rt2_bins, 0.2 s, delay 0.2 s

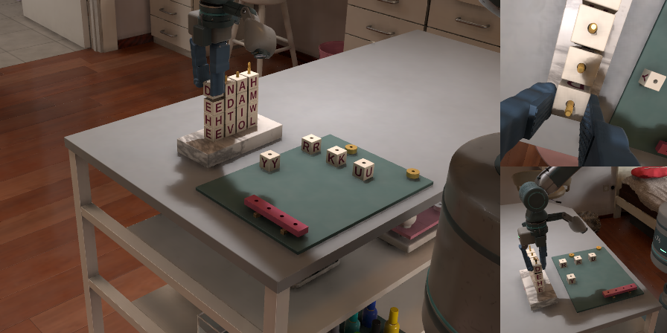R 707 94 153, 0 0 -100, -99 -14 0, 29. Base. Camera -387 827 679, 70 -53 -47, -59 -81 2

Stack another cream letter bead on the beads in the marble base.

0 128 128 128 127 128 128 186 128 128 128
